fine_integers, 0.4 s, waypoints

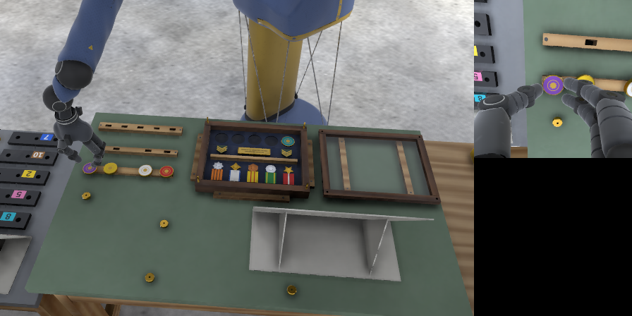R 234 -1123 62, 0 1 -100, 64 77 1, 33, tips 0 -28 177, 15 27 178, -15 27 178. Base. Camera 1185 -1227 1094, -51 38 -78, 59 81 1
23445,-112347,6216,-10669,-29518,-203,3291,0,-2847,17655,1517,2684,17797,-1517,2705,17810,0,0,0

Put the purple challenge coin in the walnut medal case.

23760,-112399,3853,-11661,-29132,-17,3350,0,-2854,17652,1517,2761,17778,-1517,2725,17824,6,-2,2
